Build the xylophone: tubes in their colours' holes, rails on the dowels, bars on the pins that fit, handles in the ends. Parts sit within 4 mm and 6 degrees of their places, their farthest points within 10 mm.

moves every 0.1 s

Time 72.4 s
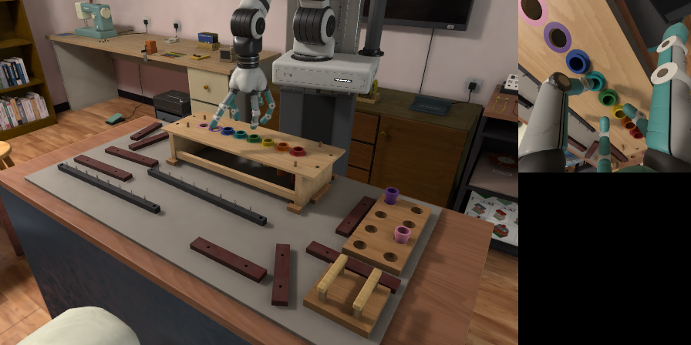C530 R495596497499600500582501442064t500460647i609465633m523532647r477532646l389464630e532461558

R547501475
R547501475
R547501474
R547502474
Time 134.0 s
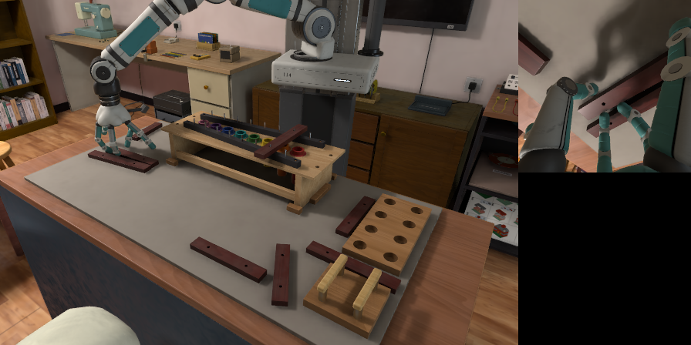C530 R386631526500600500450500413044t500470646i612464629m518525647r482524646l387463629e467513554

R508499512r500501500
R510499514
R508499513
R506498509
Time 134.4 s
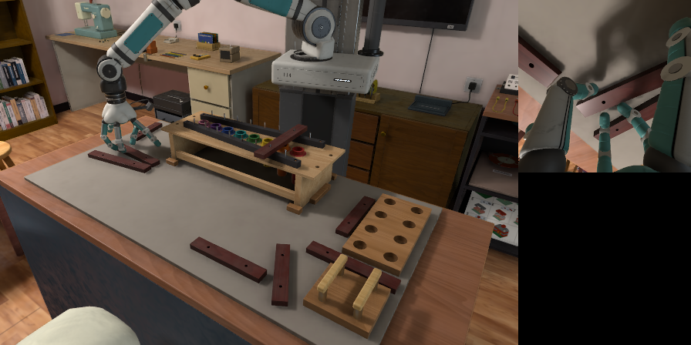C530 R389631531500600500450500413045t500470646i612464629m517525647r482525647l387463629e468509557

R504494504m501499500
R504491501
R507490495500502500500
R512492490500505500500
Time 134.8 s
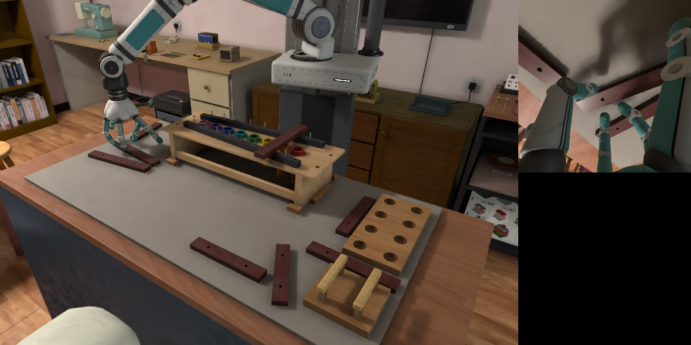C530 R391628531500600500449500414045t500470646i612464629m518524647r482525647l387463629e470506557

R518495485500507500500
R521498482500508500500m499500500
R517498485500507500500
R512499491500505500500
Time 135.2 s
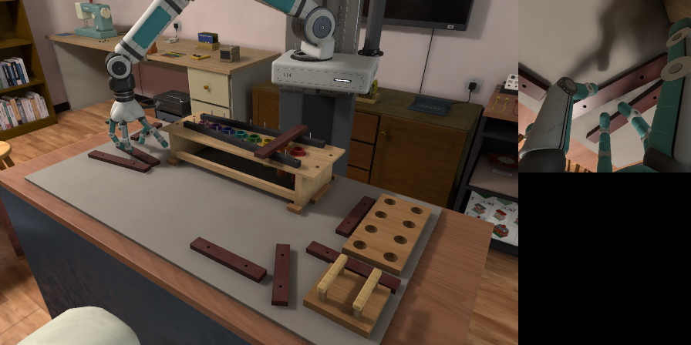C530 R399628524500600500440500420045t500470646i612464629m518524647r482525647l387463629e474502553

R506499497
R503499499
hold
hold
hold
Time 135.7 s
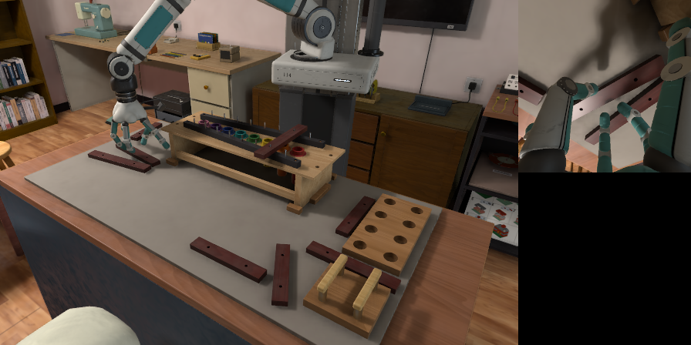C530 R400628523500600500438500421044t500470646i612464629m518524647r482525647l387463629e474501553

R501504498500503500500
R500509496500505500500
R500512497500504500500
R501512499
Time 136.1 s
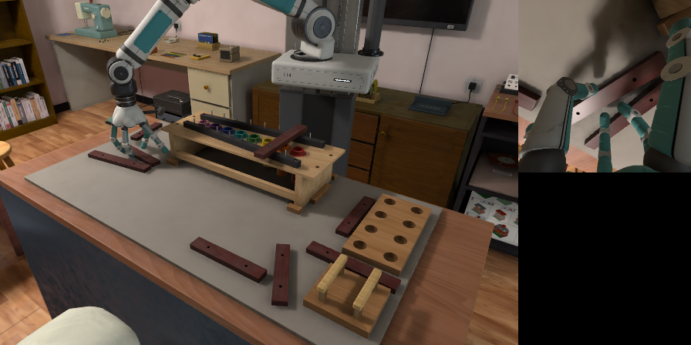C530 R400631522500600500434500425044t500470646i612464629m518524647r482525647l387463629e473504552

R502507501
R501501501
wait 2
Rt500501500m499498500r501499500
R501500500t500504500m497496500r503496500
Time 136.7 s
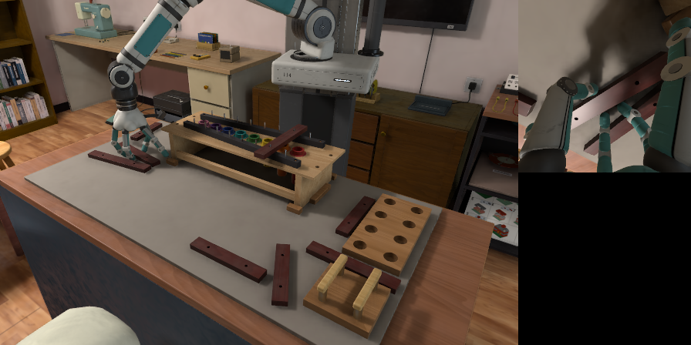C530 R400633522500600500434500425044t500470646i612464629m517524647r482525647l387463629e472505552

Rt500508500m495493500r505493500
Rt500510500m494491500r506491500
Rt500501499m498498499r501499499
Rt500502498i498501502m497497497r501498498l503501503
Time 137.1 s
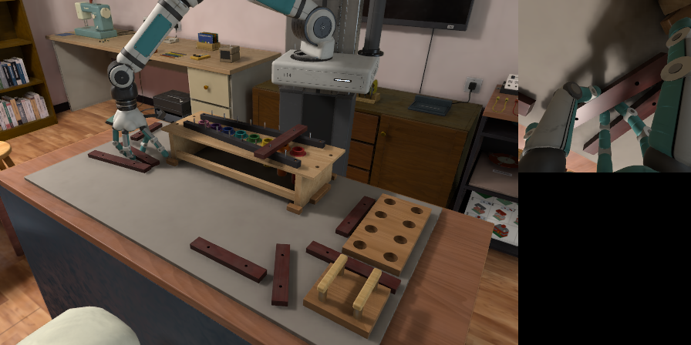C530 R400633522500600500434500425033t500476647i612464629m515520648r486520647l387463629e472505551

R502500502t500506495i495501504m496494495r503495496l506502505
R501493501t500509495i494502505r503495496l506502505
R502484499t500510496i494502505m497493497r504494497l506502505
R505473491500497501500t500509496i494502505r503494497l506502505
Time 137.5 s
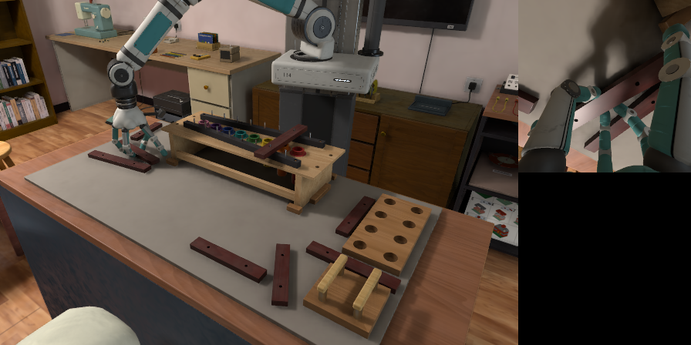C530 R400631522500600500434500425030t500477645i607465634m513519645r487519645l393465634e473504552

R509465482500494501500i494502505r502494498l506502505
R515461474500491500500i494502504m497493497l506502504
R521462468500488499500i494502504l506502504
R526464467500485500500i494502504l506502504
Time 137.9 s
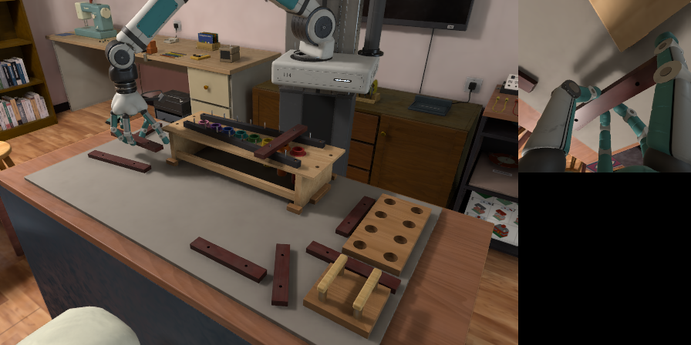C530 R406615511500600500445500417030t500477645i600467639m513519646r487519645l400467639e481494549

R531467470500483500500i493502504m498492497l507502504
R536469475500482500500i493502504r501493497
R539471479500482500500i493502504
R541474484500482500500i494502503l504501502
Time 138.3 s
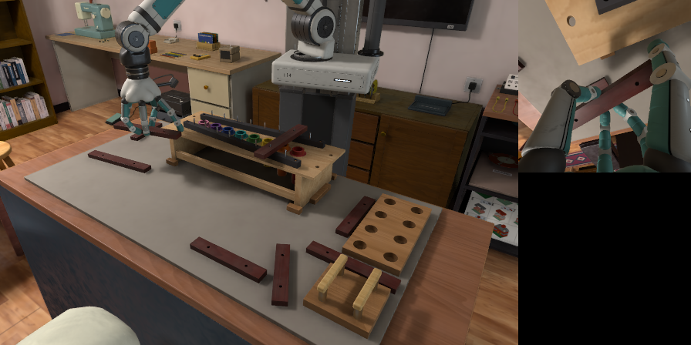C530 R421602499499600500469500405030t500477645i593470643m513519646r487519645l407469643e493483546

R543477488500481499500
R544480491500481499500
R544483493500481500500r501494498l502501501
R544486494500482500500
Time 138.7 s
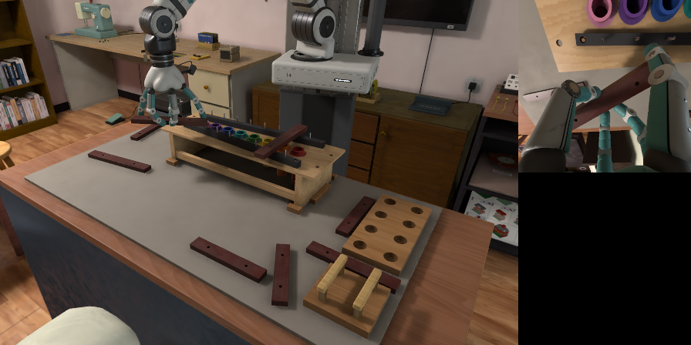C530 R440594495499600500497500400030t500477645i589471645m513519646r487519645l409470645e506474549

R544488494500482499500
R543491494500481499500
R543493495500481500500
R544494495501482500500m499492497r500493498l501501500
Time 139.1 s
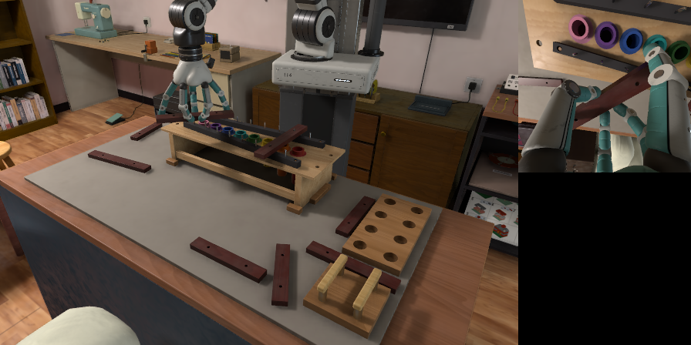C530 R459590492499600500526500403030t500477645i589471645m513519646r487519645l410471645e517467552

R544495495501482499500
R544497495500481499500
R544498496500481499500
R544498496500481500500
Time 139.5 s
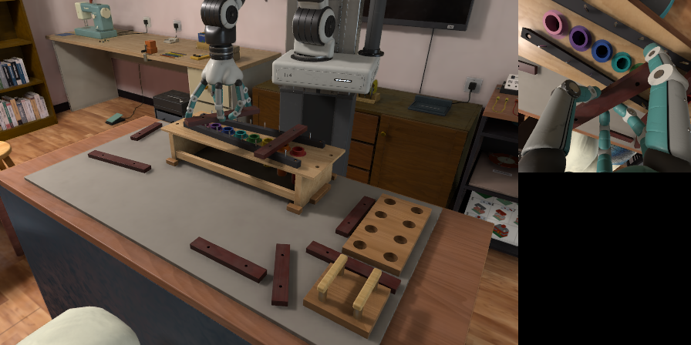C530 R479589490499600500552501415030t500477645i589471645m513519646r487518646l411471645e526463555

R543498496500482500500
R543500496500482499500
R543503496500482499500m500492497
R539509497500483499500
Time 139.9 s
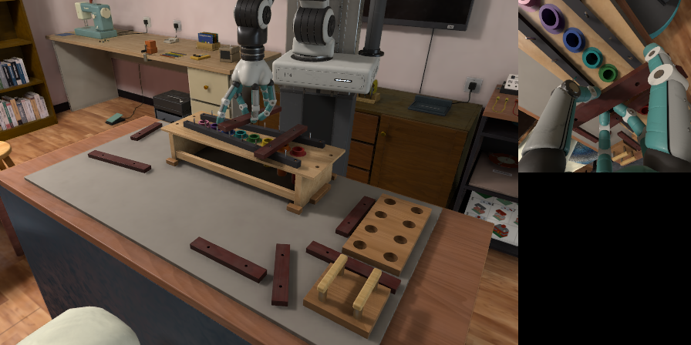C530 R498589487499600500574501432030t500477645i589471645m513518646r487518646l411471645e533461557

R532514498500486499500
R518515500500492499500
R506512501
R500507501
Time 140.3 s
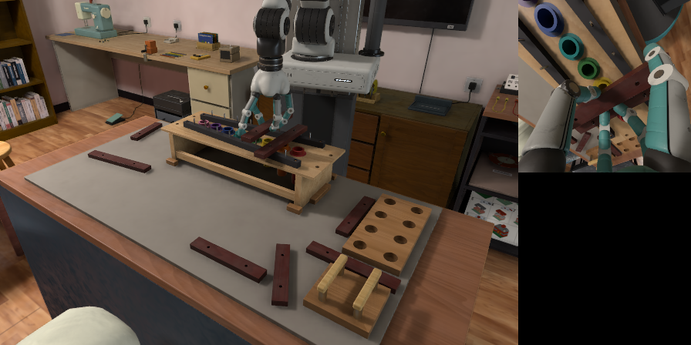C530 R507595487499600501582501443030t500476645i589471645m513518646r487518646l411471645e535462554

R499501501499500500500
hold
R500499502
hold
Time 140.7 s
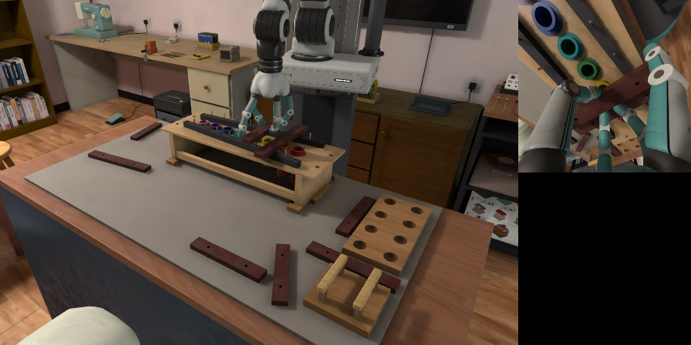C530 R507596487499600500582501443030t500476645i589471645m513518646r487518646l411471645e534462554

Rt500510495m501492497r499493497
hold
hold
hold
